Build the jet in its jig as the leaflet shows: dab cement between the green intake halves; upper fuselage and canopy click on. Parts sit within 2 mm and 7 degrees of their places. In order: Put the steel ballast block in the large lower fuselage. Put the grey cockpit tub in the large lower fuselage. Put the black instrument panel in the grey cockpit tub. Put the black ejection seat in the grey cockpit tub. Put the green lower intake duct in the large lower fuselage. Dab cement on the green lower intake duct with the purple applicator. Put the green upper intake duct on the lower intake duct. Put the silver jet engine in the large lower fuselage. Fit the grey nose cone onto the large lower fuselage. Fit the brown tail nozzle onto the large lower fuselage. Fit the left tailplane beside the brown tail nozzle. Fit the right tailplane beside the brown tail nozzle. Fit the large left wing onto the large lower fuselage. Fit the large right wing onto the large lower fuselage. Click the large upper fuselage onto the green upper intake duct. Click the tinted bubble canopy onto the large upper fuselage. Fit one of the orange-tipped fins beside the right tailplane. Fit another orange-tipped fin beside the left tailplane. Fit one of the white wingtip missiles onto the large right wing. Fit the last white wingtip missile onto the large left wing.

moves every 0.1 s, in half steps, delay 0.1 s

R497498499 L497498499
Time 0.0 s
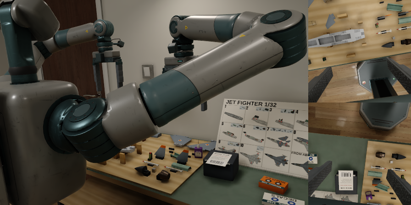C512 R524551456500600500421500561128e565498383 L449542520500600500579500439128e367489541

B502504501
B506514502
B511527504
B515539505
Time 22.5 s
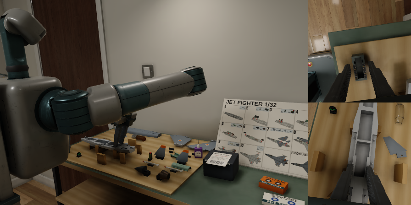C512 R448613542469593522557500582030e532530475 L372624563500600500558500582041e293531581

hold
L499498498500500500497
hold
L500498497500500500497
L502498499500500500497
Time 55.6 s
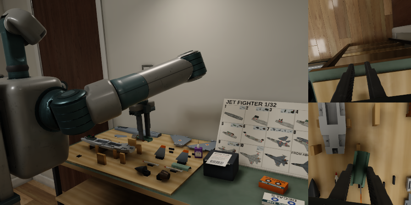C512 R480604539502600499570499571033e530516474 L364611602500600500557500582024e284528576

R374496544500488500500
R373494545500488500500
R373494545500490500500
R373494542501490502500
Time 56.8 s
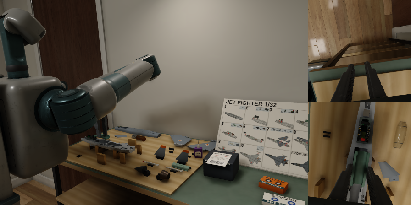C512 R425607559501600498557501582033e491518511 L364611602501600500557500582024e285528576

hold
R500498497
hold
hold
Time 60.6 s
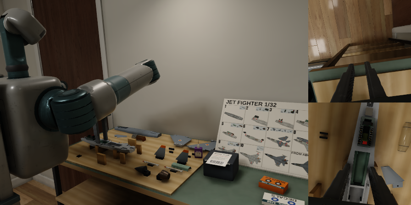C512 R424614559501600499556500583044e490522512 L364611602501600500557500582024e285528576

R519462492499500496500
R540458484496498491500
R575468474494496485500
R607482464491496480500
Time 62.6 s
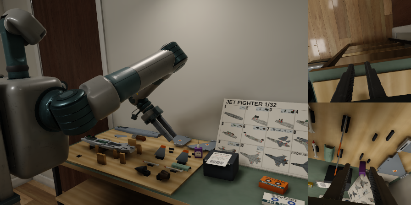C512 R520605530563573473542497591044e517508488 L364611602501600500557500582024e284528576

R627496458484496474500
R607504464487496478500e531536478
R575522474491496484500e526550489
R546538482495498489500e517554500
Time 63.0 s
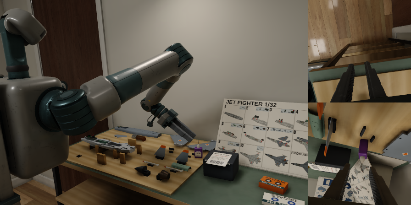C512 R542604523573560468540500592044e521510484 L364611602501600500557500582024e284528576

R523534491e506536505
Re499520508
hold
hold
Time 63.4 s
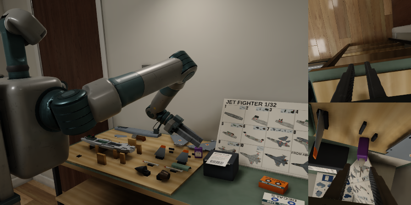C512 R548609521576556467539500592044e524517484 L365611602500600500557500582024e284528576

hold
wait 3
R498500497
hold
hold
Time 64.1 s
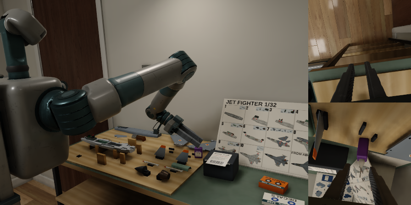C512 R548609521576556468539500592044e524517484 L364611602501600500557500582024e284528576

hold
R503512500500488500495
R504528502500478500500e515524490
R506546501500478500500e521546488
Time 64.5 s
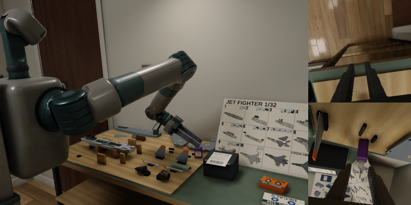C512 R548611522578556470536500593039e524517484 L364611602501600500557500582024e284528576

R504556499e519556492
R502552499
R502540499
R499522498
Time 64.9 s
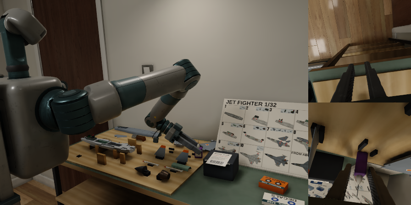C512 R548619522580556476529500596039e527524482 L365611602500600500557500582024e284528576

hold
hold
hold
R500498497500500500497
hold
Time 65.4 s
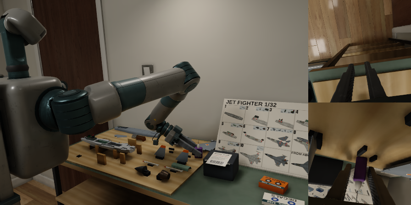C512 R548622522580556476529500596039e526527483 L364611602501600500557500582024e284528576

R500498497500500500497
hold
R500498497501500502497
hold
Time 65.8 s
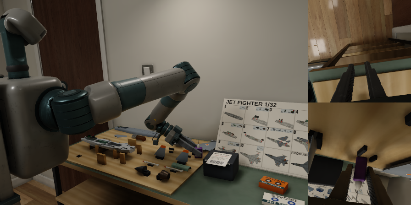C512 R548621522580556476529500596033e526527483 L364611602501600500557500582024e284528576

R500498497500500500497
R500500497
R500500497500500500497
hold
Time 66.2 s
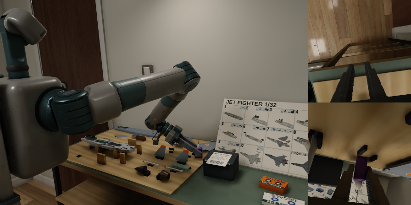C512 R548621522579556476529500596027e527527483 L364611602501600500557500582024e284528576

R500498497500500500497
hold
hold
R500488497
R499474498501500502497
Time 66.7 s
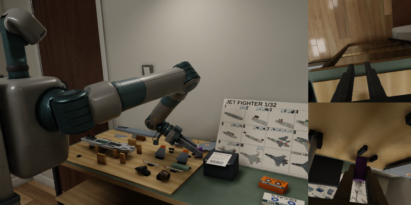C512 R548621522580556476529500596023e526527483 L364611602501600500557500582024e284528576

R490458500500500507500
R475448503499500513500
R441454510497500531500
R408462518494500548500
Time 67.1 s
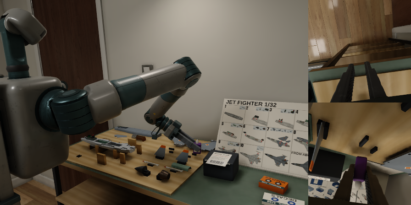C512 R546615523577559476528502596023e527522481 L364611602500600500557500582024e284528576

R378470524495500562500
R363472527494498572500
R354472529495498577500
R353470530496498578500
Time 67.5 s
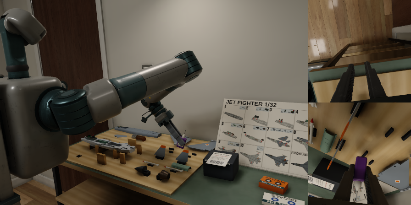C512 R526610527552582474525515596023e528517478 L364611602501600500557500582024e284528576

R350476529498498577500e505512497
R348480531499496579500
R345488530499496579500
R344494531500496580500
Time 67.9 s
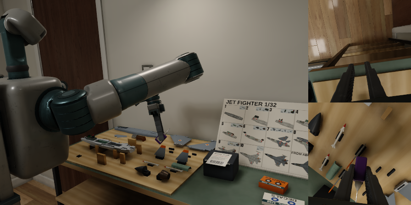C512 R501606532512595473514526596023e529517476 L364611602501600500557500582024e284528576

R344496531503496581500
R342494532504496583500
R344492531506498581500e499596516
R344490531506498581500e490602521
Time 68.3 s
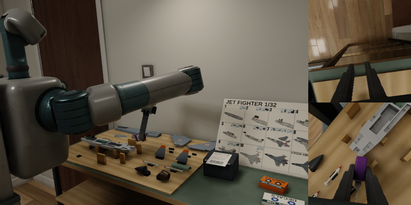C512 R474605538469591473498528596023e530529478 L364611602501600500557500582024e284528576

R345488533507500580500e487610516
R346486534508500582500e478626520
R348484533508500582500e469632519
R352482533508502582500
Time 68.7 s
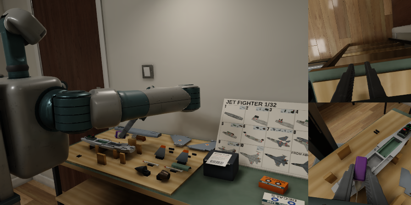C512 R448603543431568476486520597023e529546481 L364611602501600500557500582024e284528576

R352482533510504581500
R359480532511504578500
R376482528509506569500
R400484521508506558500
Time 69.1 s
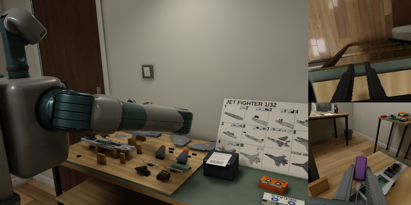C512 R424600549408532479480507598023e521570484 L364611602501600500557500582024e284528576

R439488514505504538500
R469492505
hold
R498498497
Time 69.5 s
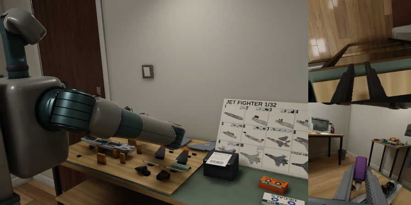C512 R413598552403512481481500598023e512585486 L364611602501600500557500582024e284528576

hold
hold
R500508500500502500500
R501518502502502499500e495504503
R501520502e495502503
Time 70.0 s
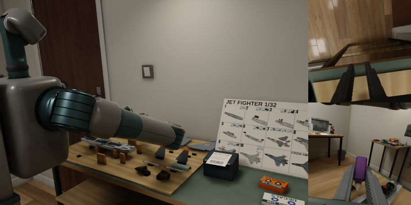C512 R413599552402512482481500598023e511585485 L364611602501600500557500582024e284528576

R500516500
R498512497
R498512494
R498510494
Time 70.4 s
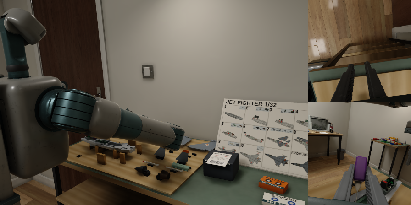C512 R413602553402512482482500598023e511586486 L364611602501600500557500582024e284528576

R499508496
hold
hold
R502490499
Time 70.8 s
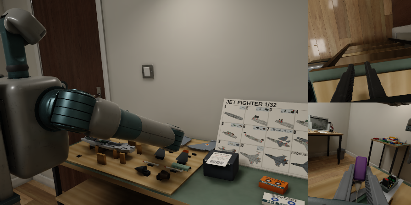C512 R413604552402512482482500598023e511587485 L364611602501600500557500582024e284528576

R500484503
R480484517
R458492527
R458500524
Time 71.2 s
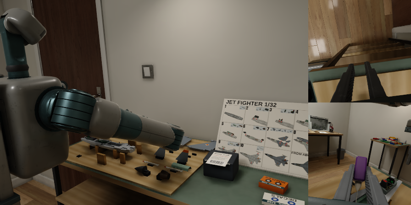C512 R412602553402512482482500598023e510586486 L364611602500600500557500582024e284528576

R472506512
R490508500
R497508495
hold
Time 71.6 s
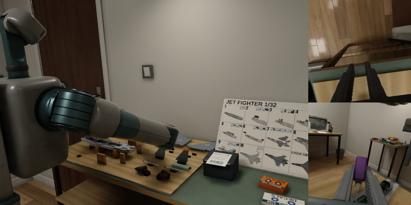C512 R406603557402512482482500598023e506587490 L364611602501600500557500582024e284528576

R500500497
R502492499
R505484504
R515484519
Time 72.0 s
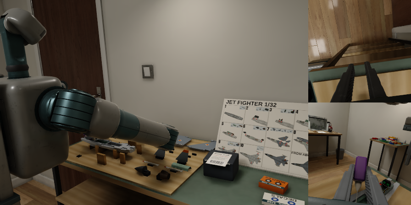C512 R406604556402512482482500598023e506587490 L364611602501600500558500582024e284528576

R523490530
R522500528
R514508517
R506508505
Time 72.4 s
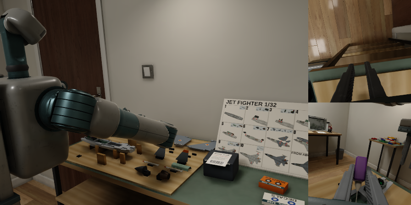C512 R410602561402512482482500598023e504585492 L364611602501600500557500582024e284528576

R503508500
hold
R500500497
R499492496
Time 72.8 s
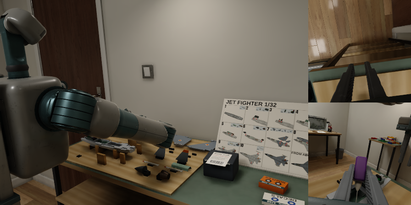C512 R410604562402512482482500598023e503586493 L364611602500600500557500582024e284528576

R501484492
R523484477
R542490466e538494471
R541500469
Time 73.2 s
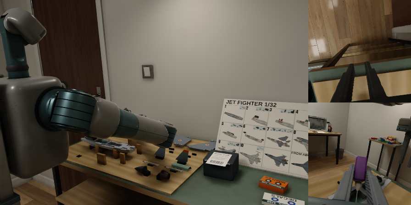C512 R411602561402513482482500598023e505585492 L364611602501600500557500582024e284528576

R526506482
R510508493
R502508499
R500504500
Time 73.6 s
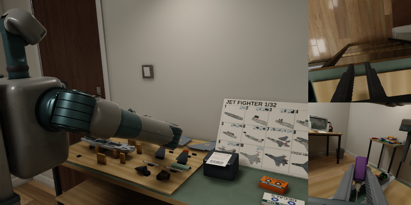C512 R416603557402512483482500598023e509585488 L365610602500600500558500582024e284528576

hold
R501492494
R498484494
R498474494
